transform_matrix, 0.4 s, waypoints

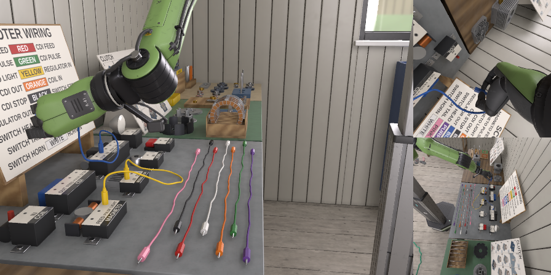R 264 -717 196, -45 -85 -25, 88 -40 -24, 1, tips 19 35 106, 19 57 108, 7 45 63, -10 43 57. Base. Camera 786 -235 358, -90 -32 -28, -34 94 0
matrix: -0.108 0.884 -0.454 0.264 0.336 -0.397 -0.854 -0.717 -0.936 -0.245 -0.254 0.196; gripper: 0.001; thumb: 0.019 0.035 0.106; index: 0.019 0.057 0.108; middle: 0.007 0.045 0.063; ring: -0.010 0.043 0.057
base: 0.000 0.000 0.000

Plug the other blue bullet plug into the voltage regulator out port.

matrix: -0.109 0.884 -0.454 0.264 0.338 -0.397 -0.854 -0.717 -0.935 -0.246 -0.255 0.135; gripper: 0.000; thumb: 0.018 0.039 0.104; index: 0.019 0.053 0.107; middle: 0.007 0.044 0.064
